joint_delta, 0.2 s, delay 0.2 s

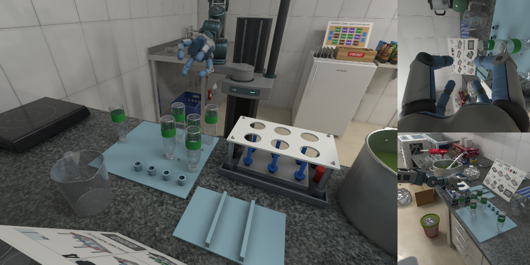R joints 88 -102 15 105 11 -9 -128, 671 -78 308, 94 5 -33, -27 71 -65, 68, tips 0 -44 157, 43 0 157, 0 43 157, -43 0 157. Torso joints 577. Base. Camera 1309 201 484, -78 -30 -55, -37 93 1

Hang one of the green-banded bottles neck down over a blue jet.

R313684534273459996488495t500502500i498500501m500498500r503500500 B500500500
